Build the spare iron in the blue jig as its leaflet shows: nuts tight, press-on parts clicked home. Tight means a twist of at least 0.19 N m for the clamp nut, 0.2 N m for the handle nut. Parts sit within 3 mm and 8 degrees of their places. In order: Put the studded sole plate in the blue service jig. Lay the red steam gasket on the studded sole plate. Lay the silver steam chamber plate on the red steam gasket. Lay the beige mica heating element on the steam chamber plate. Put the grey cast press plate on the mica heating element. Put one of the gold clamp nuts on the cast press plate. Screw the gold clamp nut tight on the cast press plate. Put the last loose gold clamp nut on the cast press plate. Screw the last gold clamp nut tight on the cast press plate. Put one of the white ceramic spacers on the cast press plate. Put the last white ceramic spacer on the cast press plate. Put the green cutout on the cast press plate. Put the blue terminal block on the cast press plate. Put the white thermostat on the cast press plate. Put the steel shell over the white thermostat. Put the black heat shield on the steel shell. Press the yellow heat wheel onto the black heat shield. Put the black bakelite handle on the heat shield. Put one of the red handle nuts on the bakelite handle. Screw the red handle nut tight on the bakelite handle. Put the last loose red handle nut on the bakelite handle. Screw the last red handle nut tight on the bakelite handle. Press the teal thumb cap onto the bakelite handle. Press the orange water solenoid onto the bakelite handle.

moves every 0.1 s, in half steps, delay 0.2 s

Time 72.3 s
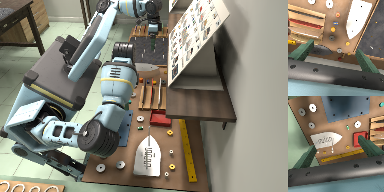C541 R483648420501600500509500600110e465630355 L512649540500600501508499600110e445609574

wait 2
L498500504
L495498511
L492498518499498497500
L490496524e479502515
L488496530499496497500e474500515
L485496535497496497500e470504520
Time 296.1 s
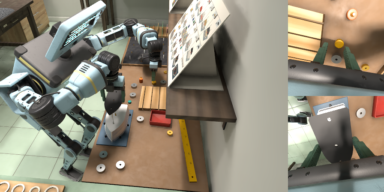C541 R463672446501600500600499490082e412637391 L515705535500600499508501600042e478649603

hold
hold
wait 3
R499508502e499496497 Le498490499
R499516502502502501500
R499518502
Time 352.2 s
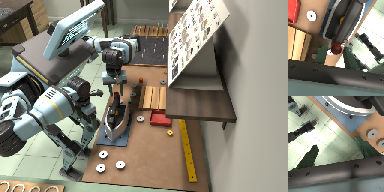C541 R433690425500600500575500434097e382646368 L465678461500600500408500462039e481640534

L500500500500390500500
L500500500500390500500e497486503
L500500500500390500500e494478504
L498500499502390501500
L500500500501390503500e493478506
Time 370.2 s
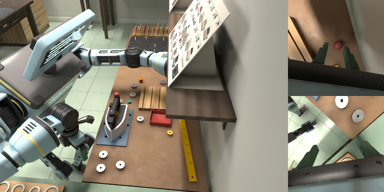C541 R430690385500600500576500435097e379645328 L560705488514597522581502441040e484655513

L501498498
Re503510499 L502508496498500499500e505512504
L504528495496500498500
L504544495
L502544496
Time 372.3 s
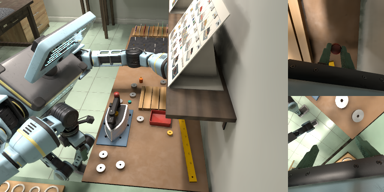C541 R430689385500600500576500435097e379646328 L549705483516597517597488478025e485658525

L400478460487448495500
L401476456488450497500
L405474454489452500500
L407470452489454500500e498478499
L406466450489454500500e498466495
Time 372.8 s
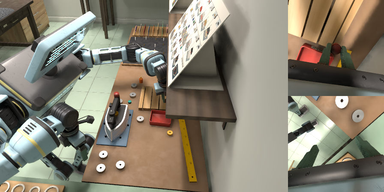C541 R430689385500600500576500435097e379646328 L523698472514598512595483527025e484658534

L409462449488454502500e498456484
L412462446490452504500e497454475
Re498496499 L415456445490452504500e497456466
L415454443491452505500e494452463
L420452443491450507500e492450458
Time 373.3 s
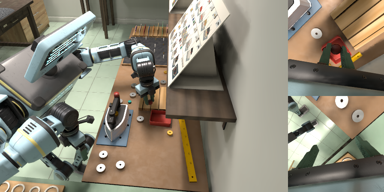C541 R430689385500600500576500435097e379646328 L501688459509599507577488563025e483646529

L421448441492448510500e491460453
L423446442491446511500e491468453
L423450442492444514500e490470452
L424456444494442515500e487468453
L428464450497440518500e488476460
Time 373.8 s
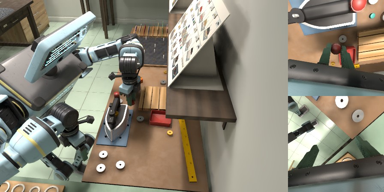C541 R430690385500600500576500435097e379647328 L478673441497600501532500595025e481636517

L435478460498442521500e492486473
L442492467500442522500e495494481
L455510477502442522500e500502494
L468522484503446523500e508520501
L484516491503468514500e508522501
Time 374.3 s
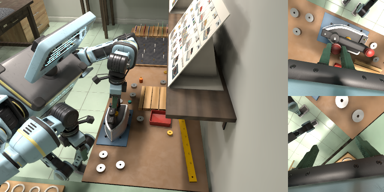C541 R430689385500600500576500435097e379646328 L463670432481598495483502599025e479632510

L496506498500488504500
L500500500
hold
L500502500500502500500
L500510500
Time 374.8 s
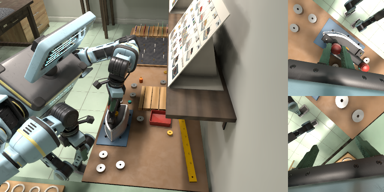C541 R430689385500600500576500435097e379646328 L461672431476597493468499595025e480635510

L500516500
L500520500
L500520500
hold
L500504500
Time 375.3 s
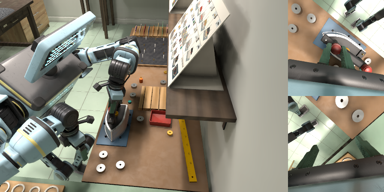C541 R430689385500600500576500435097e379646328 L461676431476597493469499595025e481637511

hold
hold
L500502500500500500514
hold
L500500500
hold
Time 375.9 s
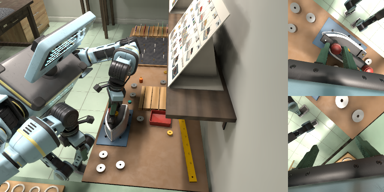C541 R430689385500600500576500435097e379647328 L461677431476597493469499595039e481637511

L500500500501500492500
L502500501504500480500
L502500501508500471500
L502502501509500467500
L502502501508500475500
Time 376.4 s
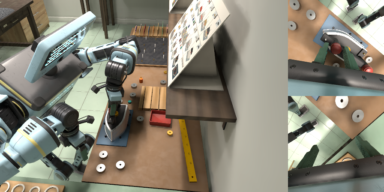C541 R430689385500600500576500435097e379646328 L461677431488599496469500595039e479633509

L500500500503500488500
L500500500502500496500
hold
hold
L500500500500500500461
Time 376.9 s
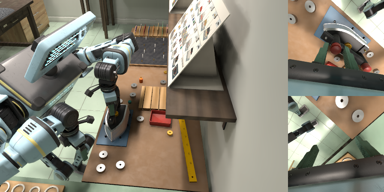C541 R430689385500600500576500435097e379646328 L461677431500600500469500595039e477630506

hold
hold
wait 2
L500502500
L500504500500508500500
L500504500500546500500
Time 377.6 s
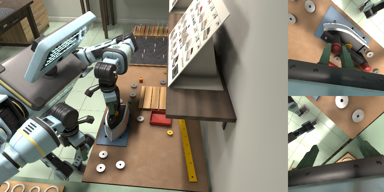C541 R430689385500600500576500435097e379646328 L461677431500600500469500595025e477630506

L500504500500588500500e507518499
L500504500500606500500
L500504500500610500500
L500504500500612500500e508524497
L500504500500612500500
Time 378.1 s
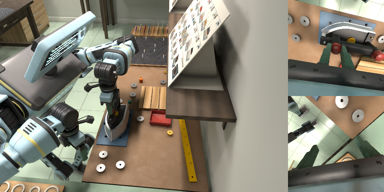C541 R430689385500600500576500435097e379646328 L461677431500600500531500595025e479635505

L500504500500614500500
L500504500500612500500e506522496
L500504500500612500500
L500504500500612500500
L500504500500612500500e504520495
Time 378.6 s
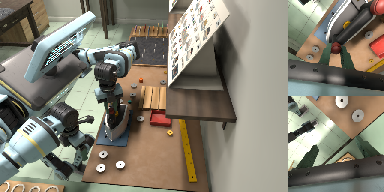C541 R430689385500600500576500435097e379646328 L461677431500600500598500521025e480640504

L500504500500610500500
L500504500500610500500e502512496
L500504500500608500500e499496502
L500504500500608500500e499496502
L500504500500610500500
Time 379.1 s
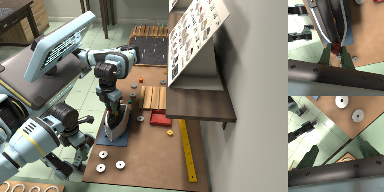C541 R430690385500600500576500435097e379647328 L461677431500600500561500421025e481643503

L500504500500610500500e501504498
L500504500500608500500e498490504
L500504500500608500500
L500504500500608500500e502514494
L500504500500610500500e500500500
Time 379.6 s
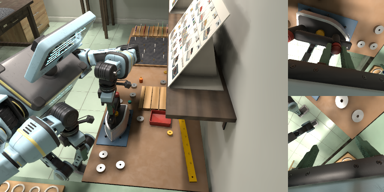C541 R429690385500600500576500435097e379647328 L461677431500600500465500406025e481643503

L500504500498608499500e498490504
L500504500500606500500
L500504500500608500500
L500504500500578500500e501510498
L500504500500532500500
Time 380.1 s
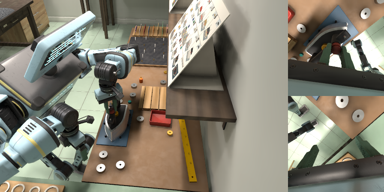C541 R430689385500600500576500435097e379646328 L461677431500600500402500481025e481645502

hold
hold
L500504500500454500515e495472511
L500504500500408500514
L500500500500390500500e494470510
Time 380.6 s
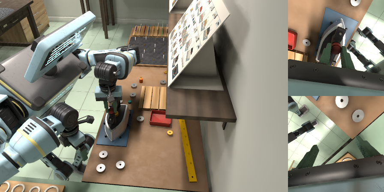C541 R430689385500600500576500435097e379647328 L461677431500600500400500491025e481642503

L500498500500388500500
L500498500500390500500
L500500500500390500500e493476506
L500498500500390500500
L500498500500390500500e492474508
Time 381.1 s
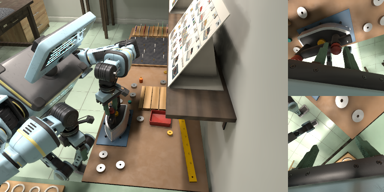C541 R430689385500600500576500435097e379647328 L461678431500600500466500406039e479635505

L500500500500392500500
L500500500500394500500
L500500500500394500500
L500500500500392500500
L500500500500390500500
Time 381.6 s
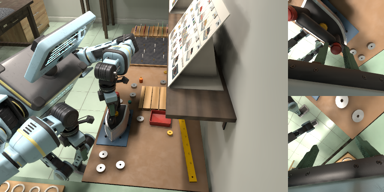C541 R430689385500600500576500435097e379646328 L461677431500600500554500416039e477630506

L500500500500390500500e488474504
L500500500500388500500
L498500499500390500500e484468502
L498500499499390502500
L500498500499390502500
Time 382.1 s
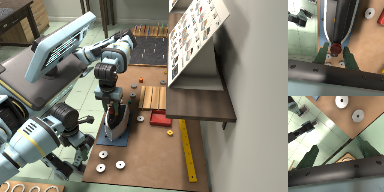C541 R430689385500600500576500435097e379647328 L461678431500600500599500514039e474623507

L502500501500390500500e482470501
L501500498500390500500
L498500499500390500500e478466502
L500500500500390500500
L500498500500392500500e475468498
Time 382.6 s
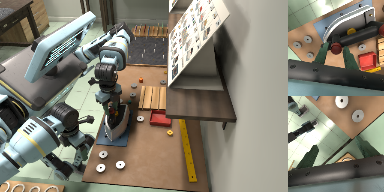C541 R430689385500600500576500435097e379647328 L461677431500600500548500588039e469615508

L500500500500400500461
L498500499500464500500e517522501
L500498500500548500500e553574503
L503498499499598502500
L503498499498610499500
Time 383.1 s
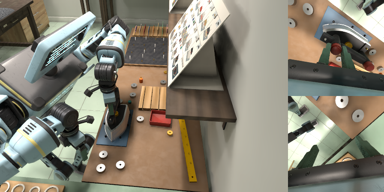C541 R429689385500600500576500435097e379647328 L461677431500600500486500599025e471617508

L503498499498612499500
L501498498500614500500e515530495
L501498498500612500500
L502498496500612500500e510524496
L502498496500612500500
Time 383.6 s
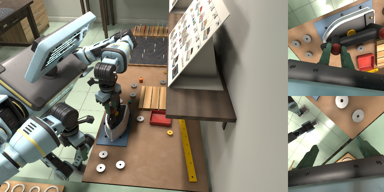C541 R430689385500600500576500435097e379647328 L461678432500600500577500564025e477628507

L500498496500612500500e510524498
L500498496500612500500
L499498497500614500500
L497498497500612500500e507522494
L497498497500612500500
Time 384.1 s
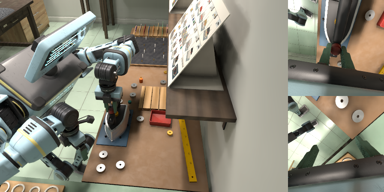C541 R430689385500600500576500435097e379646328 L462678432500600500594500466025e479635506

L497498497500612500500e505520493
L497498497500612500500
L496498498500614500500e503516493
L496496498500612500500
L496496498500612500500
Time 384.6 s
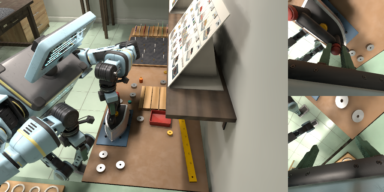C541 R430689385500600500576500435097e379646328 L462678431500600500508500400025e480640504

L496496500500612500500e503518493
L497496501500612500500
L497496501500610500500e498494499
L497496501500608500500e498486506
L499496502500610500500
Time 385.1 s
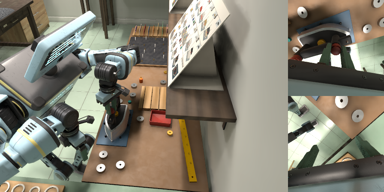C541 R430690385500600500576500435097e379646328 L462678431500600500425500434025e481644503

L499496502500582500500
L499496502500538500500
L499496502500510500500
hold
L501496503500500500515
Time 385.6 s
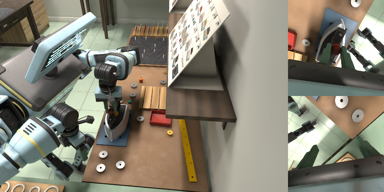C541 R430689385500600500576500435097e379647328 L461678431500600500400500495025e481645502

L499496502500470500514e495470511
L499498502500426500500e491452516
L499500502500398500500
L500502500500390500500e494476508
L501500498500390500500
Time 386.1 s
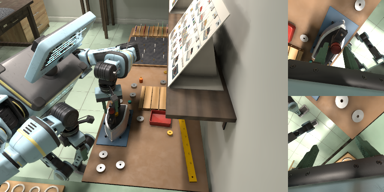C541 R429690385500600500576500435097e379647328 L461677431500600500413500451039e480639504

L500500500499390502500
L500500500499390502500e494478508
L499500502500390500500
L500498500500392500500
L500500500500392500500
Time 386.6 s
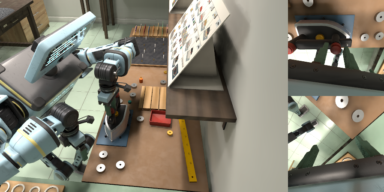C541 R430689385500600500576500435097e379646328 L461677431500600499498499400039e478632506

L500500500500392500500
L500500500500392500500
L500500500500392500500e488474502
L500500500499390502500
L500500500499390502500e488474504
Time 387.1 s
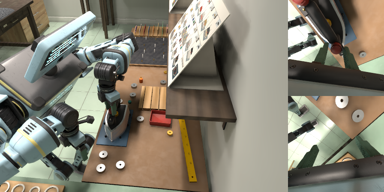C541 R430689385500600500576500435097e379647328 L461677431501600499578499438039e476627507

L500500500502390501500
L500500500500390500500e483468499
L498500499500390500500
L500500500500390500500e481468503
L500500500500390500500
